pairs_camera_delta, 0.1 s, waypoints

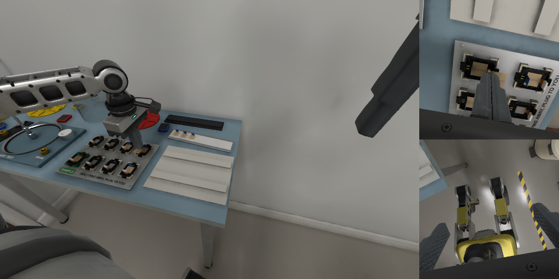R 184 0 109, 0 74 67, 91 29 -31, 110. L -221 14 503, 0 74 67, -26 65 -71, 0. Base. Head 25 42. Camera 407, 0 -74 -67

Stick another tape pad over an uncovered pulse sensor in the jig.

R: position x=+0 y=+0 z=+0 rotation rx=+0.0 ry=+0.0 rz=+0.0 | L: position x=-70 y=+31 z=-18 rotation rx=-0.1 ry=-1.0 rz=-0.8 | base forward=+0 left=+0 turn_left=+0.0 | head pan=-0.3 tilt=-0.1
